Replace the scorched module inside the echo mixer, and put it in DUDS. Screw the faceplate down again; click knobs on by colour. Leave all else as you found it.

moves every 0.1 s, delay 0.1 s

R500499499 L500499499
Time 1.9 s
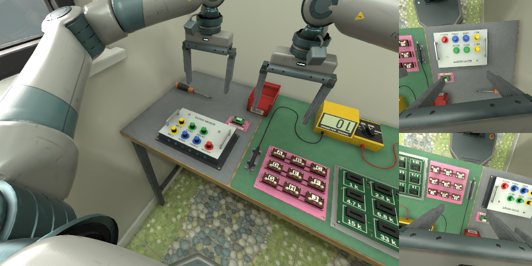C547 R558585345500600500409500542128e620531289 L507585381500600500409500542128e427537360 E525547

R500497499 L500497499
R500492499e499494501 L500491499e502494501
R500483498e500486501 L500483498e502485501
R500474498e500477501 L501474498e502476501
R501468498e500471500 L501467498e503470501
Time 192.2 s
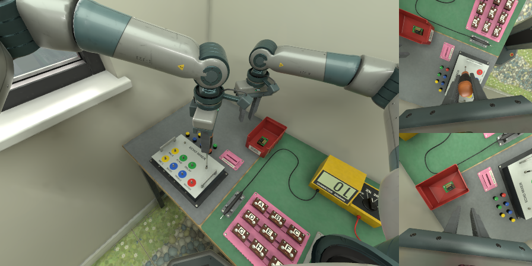C549 R548629378500600500402500480030e619558331 L506612330500600500498500400029e426516319 E488549

L500498497499422500500
L501498497499422500500e513479493
L501499497499422500500
L501499498500422500500
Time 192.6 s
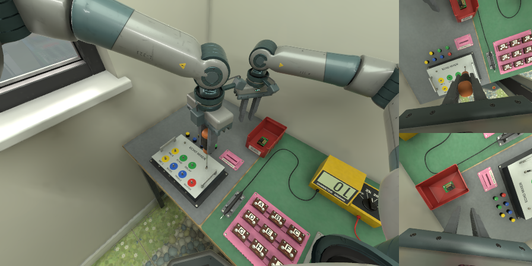C549 R548629378500600500402500480030e619558331 L506612330500600500575500434029e430509316 E488549

L501499498500422500500
L501499498500422500500e520475489
L501498499500422500500
L501498500500422500500
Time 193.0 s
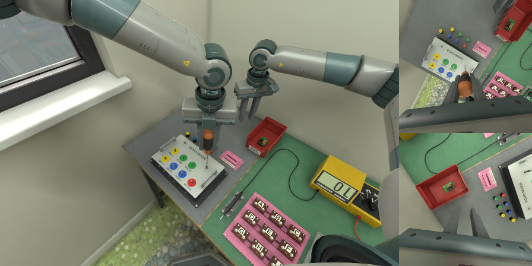C549 R548629378500600500402500480030e619558331 L507612329500600500599500516029e435500313 E488549

L501498500500429500500
L501499500500451500500
L500499499500474500500
hold
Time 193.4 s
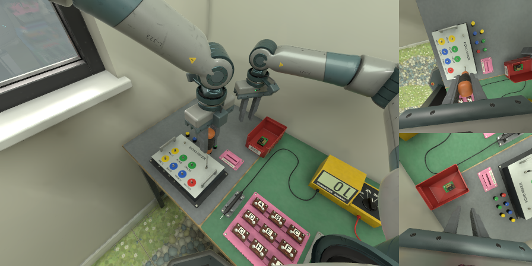C549 R547629378500600500402500480030e619558332 L507612330500600500571500571029e441494309 E488549

hold
hold
L499504498
L499508498500505500500
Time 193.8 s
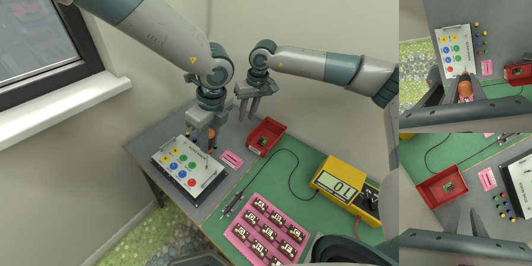C549 R548629378500600500402500480030e619558332 L507612330500600500569500572029e441494309 E488549

L499508498500525500500
L499505498500547500500
L498504498500565500500
L497504498500573500500
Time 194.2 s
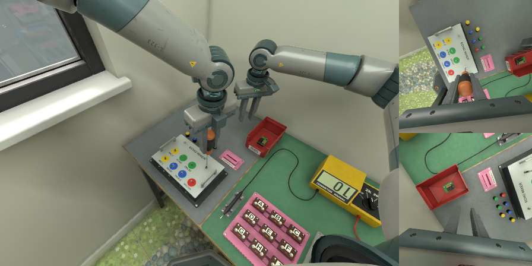C549 R547629378500600500402500480030e619558332 L507613330499600501592500540029e439499312 E488549

L497504499500577499500e478531515
L497504499500578499500e480530513
L497504500500578499500e482530512
L497504500500579500500e484531512
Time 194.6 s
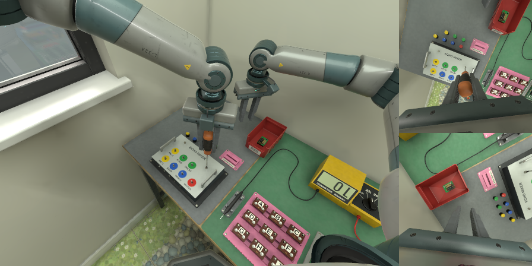C549 R548629378500600500402500480030e619559332 L507613330500600501590501457029e432507316 E488549

L498504501500579500500e485530511
L498504501500579500500e486529510
L498504501499579499500e488528509
L499504501499578499500e489526508
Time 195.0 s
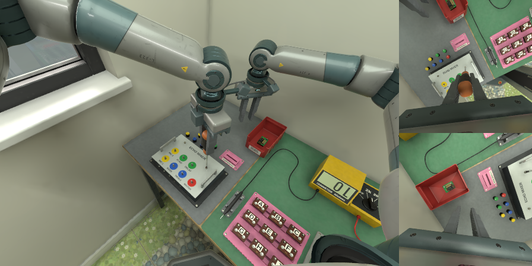C549 R548629378500600500402500480030e619559332 L506613330499600501524501403029e428514318 E488549

L499504501500577499500
L500504501500577499500
L500504501500576499500
L501504500500576500500e496523506
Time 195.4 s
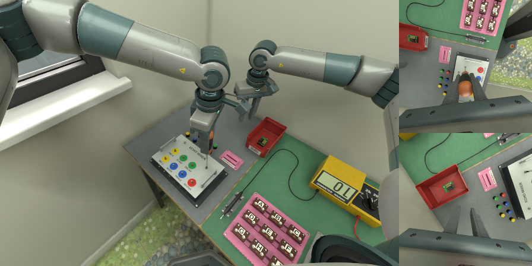C549 R548629378500600500402500480030e619559332 L506614331500600500443500418029e426521320 E488549

L501504500500575500500e496521505
L501504500500575500500e496518504
L501504499500575500500e497519504
L501504499499575499500e498519504
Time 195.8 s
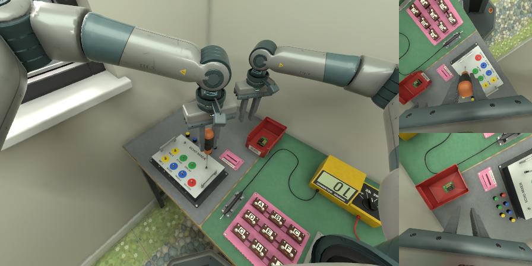C549 R548629378500600500402500480030e619559332 L507614331500600501401500488029e425526321 E488549

L501504499500576500500e499519504
L501504498499577500500e499519504
L501501498500563500500e497512502
L500496498500539499500
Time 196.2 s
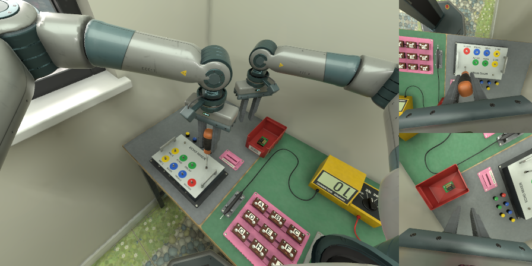C549 R548629378500600500402500480030e619559332 L507614331500600500423499564029e425530322 E488549

L499493499500503499500
L498493499500468499500
L498495499500442500500
L497498499500429500500e502488498
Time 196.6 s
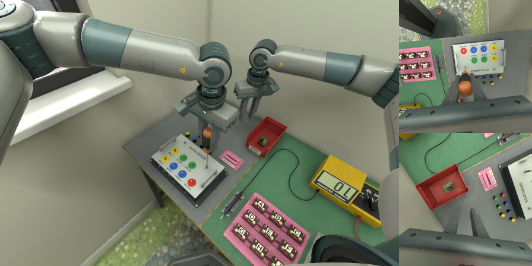C549 R548629378500600500402500480030e619558331 L507612331500600500414500550029e424528322 E488549

L497499499500424500500
L497499499500423499500
L497498498500422499500e502485496
L497499497499422499500
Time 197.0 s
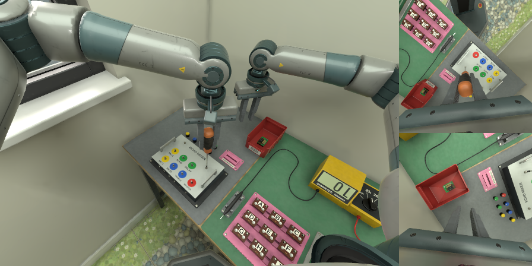C549 R548629378500600500402500480030e619558331 L506612331500600500405500468029e425524321 E488549

L498498497500422499500e505482495
L498499497499422500500
L499499497500422500500
L499499497500422500500e508481495
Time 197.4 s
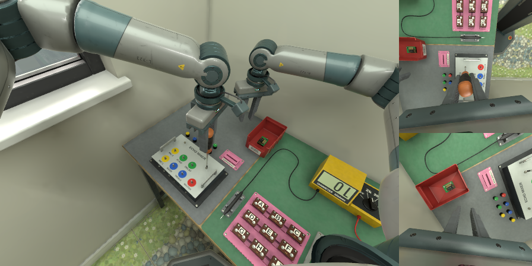C549 R548629378500600500402500480030e619558331 L506612330500600500464500407029e426518319 E488549

L499499497500422500500
L499499497500422499500e510477493
L500499496500422499500
L501498497500422500500
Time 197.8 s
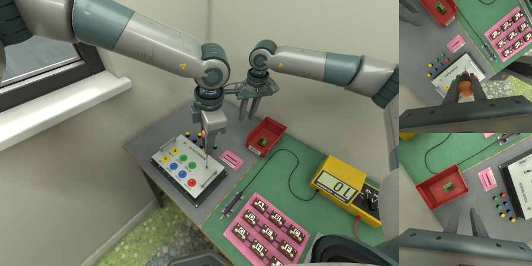C549 R548629378500600500402500480030e619558331 L506612330500600500549500413029e429510317 E488549

L501498497500422500500
L501498498500422500500e519476490
L501499498500422500500
L501499499500422500500
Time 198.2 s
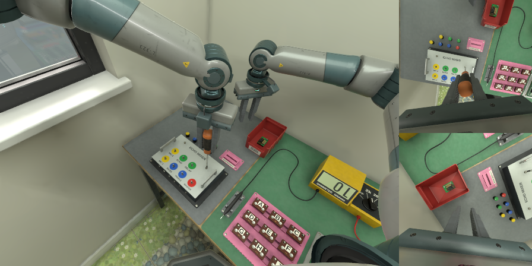C549 R548629378500600500402500480030e619559331 L507612329500600500598500481029e434502313 E488549

L501499499500422500500
L501499500500422500500e527474484
L501499500500437500500
L500498500500461500500
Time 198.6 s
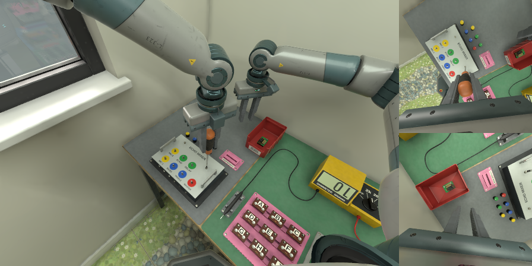C549 R548629378500600500402500480030e619558332 L507612330500600500579500561029e442493308 E488549

L499498499500482500500
hold
L499499499
hold
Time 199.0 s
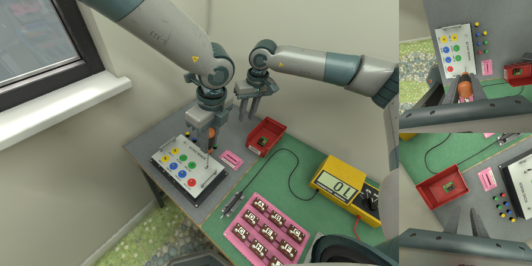C549 R547629378500600500402500480030e619558332 L507612330500600500568500573029e444491307 E488549

hold
L499499499500501500500
L498500500500502500500
L497506500
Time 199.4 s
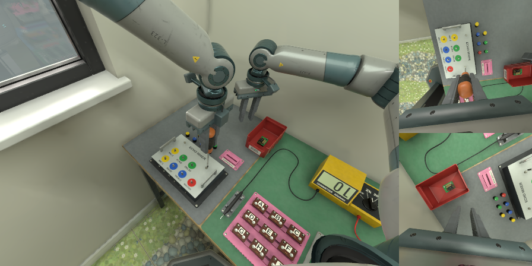C549 R547629378500600500402500480030e619558332 L507612330500600500569500572029e444492307 E488549

L498511500501505500500
L499511499501524500500
L499506498501546500500
L499506498500565500500
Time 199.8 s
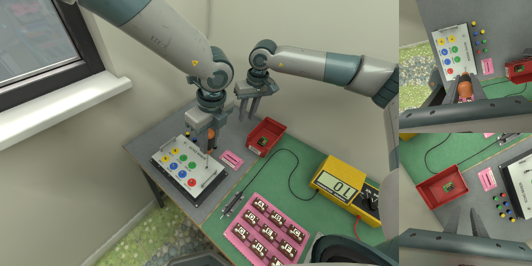C549 R547629378500600500402500480030e619558332 L507614330500600501583500556029e443494310 E488549

L498506499500574500500
L499505499499577500500
L499504498499578500500
L499504498499578500500e481532515
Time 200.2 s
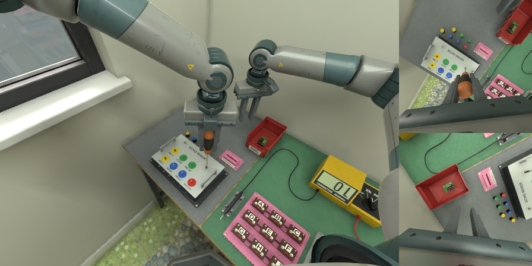C549 R548629378500600500402500480030e619558332 L507614330499600501597501477029e436503314 E488549

L499504498499579500500e483530513
L498504499499579500500e485530512
L498504499499579500500e486529510
L498504499499579500500e487530510
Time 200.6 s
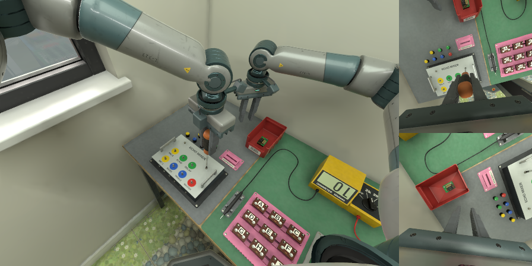C549 R548629378500600500402500480030e619559332 L507614330500600501544501410029e431511318 E488549

L498504499500579500500e490526508
L499504499500579500500
L499505499500579500500
L499503500500578500500
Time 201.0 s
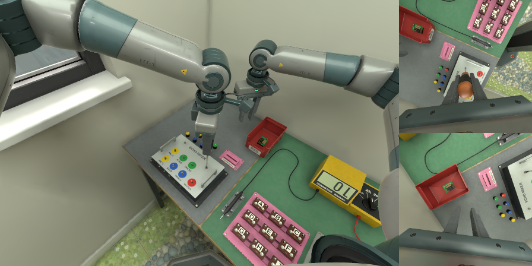C549 R548629378500600500402500480030e619558332 L507614330500600500459500409029e427518320 E488549

L499503499500578500500e495522506
L499504500500577500500
L500504499501576500500
L500504499501576500500e497518504
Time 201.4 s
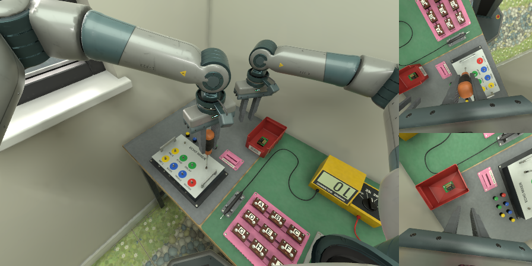C549 R548629378500600500402500480030e619559332 L507615330500600500404500471029e426524321 E488549

L500504499501575500500e496516503
L500504500500575500500e497516503
L500503500500574500500e496516503
L500500499500559499500
